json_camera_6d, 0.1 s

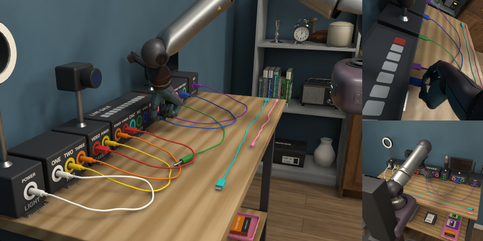R -72 6 1136, -29 93 24, 59 -3 81, 0, tips 14 39 105, 19 53 108, 7 45 62, -10 43 56, -22 42 51. Base. Camera 1196, 0 -95 -32
{"arm": {"position": [-0.072, 0.006, 1.136], "rotation": [-0.757, -0.375, 0.535, 0.586, -0.030, 0.809], "gripper": 0.000, "thumb": [0.014, 0.039, 0.105], "index": [0.019, 0.053, 0.108], "middle": [0.007, 0.045, 0.062], "ring": [-0.010, 0.043, 0.056], "little": [-0.022, 0.042, 0.051]}, "base": [0.000, 0.000, 0.000]}

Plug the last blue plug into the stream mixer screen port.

{"arm": {"position": [-0.080, 0.003, 1.138], "rotation": [-0.759, -0.379, 0.529, 0.581, -0.029, 0.814], "gripper": 0.000, "thumb": [0.020, 0.056, 0.095], "index": [0.023, 0.036, 0.096], "middle": [0.007, 0.045, 0.062], "ring": [-0.011, 0.043, 0.056], "little": [-0.021, 0.041, 0.051]}, "base": [0.000, 0.000, 0.000]}
